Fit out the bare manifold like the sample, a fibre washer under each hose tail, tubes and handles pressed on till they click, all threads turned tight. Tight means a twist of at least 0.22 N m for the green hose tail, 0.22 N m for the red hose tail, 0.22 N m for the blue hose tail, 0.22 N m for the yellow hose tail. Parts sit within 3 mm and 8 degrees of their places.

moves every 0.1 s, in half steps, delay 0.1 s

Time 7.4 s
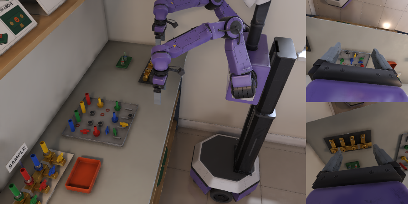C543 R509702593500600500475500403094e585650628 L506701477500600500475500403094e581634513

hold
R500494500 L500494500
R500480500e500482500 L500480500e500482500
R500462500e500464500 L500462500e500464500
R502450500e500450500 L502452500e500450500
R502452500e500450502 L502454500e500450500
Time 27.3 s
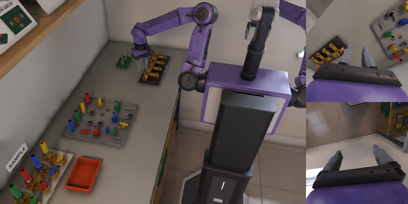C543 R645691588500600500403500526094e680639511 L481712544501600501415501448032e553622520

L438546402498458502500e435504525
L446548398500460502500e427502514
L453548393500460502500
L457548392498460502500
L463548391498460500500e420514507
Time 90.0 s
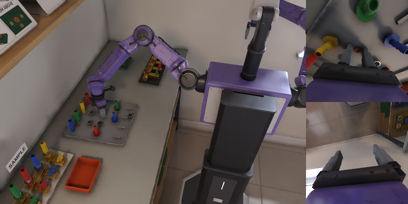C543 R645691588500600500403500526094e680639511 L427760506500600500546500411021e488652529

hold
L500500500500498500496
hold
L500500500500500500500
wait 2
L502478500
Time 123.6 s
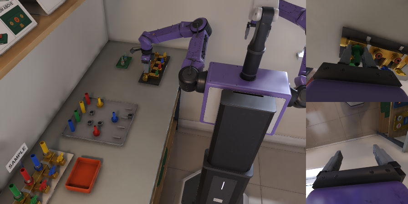C543 R645691588500600500403500526094e680640511 L489746589500600500527500596035e559658556

hold
hold
hold
L500496500500500500512
hold
hold
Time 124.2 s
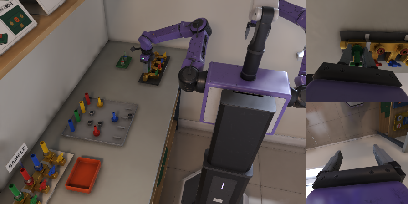C543 R645691588500600500403500526094e680640511 L489746589500600500542500591040e559658556

hold
L500500500500476500500
L500500500500436500500e502500500
L500500498500400500500
L502500498500384500500e502504502
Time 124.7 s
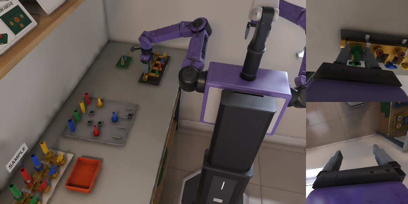C543 R645691588500600500403500526094e680640511 L489745589500600500527500596047e559658556

L502500500500382500500
L500500500500382500500e502506502
L500500500500382498500
L500500500500380498500e500504502
L500500500500380500500
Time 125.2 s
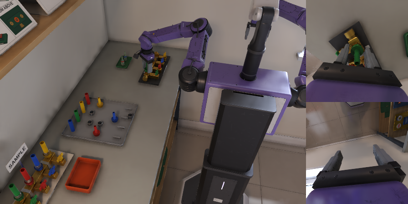C543 R645691588500600500403500526094e680640511 L489745589500600500437500578047e559658556

L500500500500382500500e502504502
L500500500500382500500
L500500500500382500500e500502500
L500500500500380500500e500502500
L500498498500380500500
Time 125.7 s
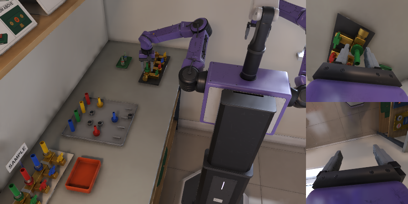C543 R645691588500600500403500526094e680640511 L489745589500600500400500492047e559658557

L500498498500382500500e500502502
L500500500500382498500
L500500500500382500500e500504502
L500500500500380500500
L502500500500382500500e504504499
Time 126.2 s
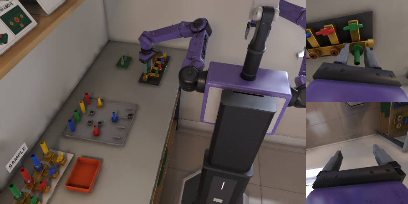C543 R645691588500600500403500526094e680639511 L489745589500600500450500413047e559659557

L502500500500382500500
L500500500500382500500e502504502
L500498500500380500500
L500500500500380500500e502502502
L500500500500382500500
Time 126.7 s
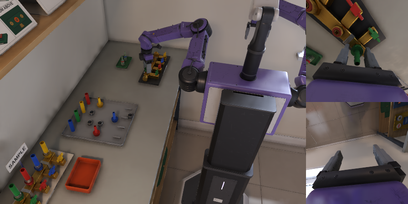C543 R645691588500600500403500526094e680639511 L489745589500600500543500410047e560659557

L500500500500382500500e502502500
L500498500500382500500
L500500498500404500500e504502499
L500500500500446500500
L500500500500480500500
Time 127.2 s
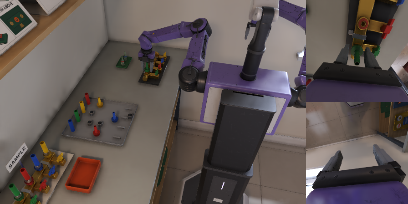C543 R645691588500600500403500526094e680640511 L489745589500600500598500480047e559659557

hold
L500500500500500500460
L500500498500502500460
L500500498500502500460
L500500498500500500490
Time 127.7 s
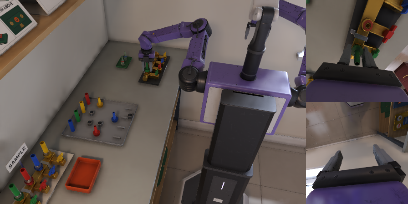C543 R645691588500600500403500526094e680640511 L489745589500600500599500489035e559659557

L500500498500522500490
L500500500500564500490e502500500
L500500500500600500500
L500500500500616500500e504502499
L500500500500618500500
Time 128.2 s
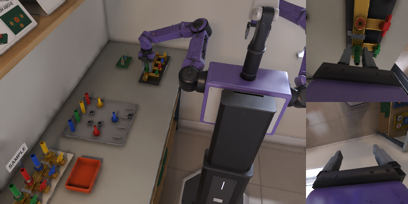C543 R645691588500600500403500526094e680639511 L489745589500600500590500456035e559659557

L500498500502618500500e504502499
L500498500502618500500
L500498500500618500500e502504502
L500498500500620500500
L500498500500620500500e502500500
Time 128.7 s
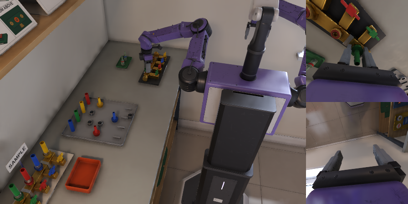C543 R645691588500600500403500526094e680640511 L489745589500600500516500401035e559659557

L500498500502618500500
L500498500502618500500e502500500
L500498500502618500500
L500498500502620500500e500500500
L500498500502620500500
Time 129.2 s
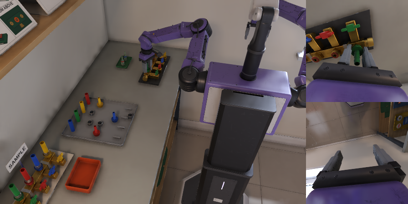C543 R645691588500600500403500526094e680639511 L489745589500600500428500431035e560659557

L500498500500618500500e500500500
L500498500500618500500
L500498500500618500500e500500500
L500498500500620500500e500500500
L500498500500620500500
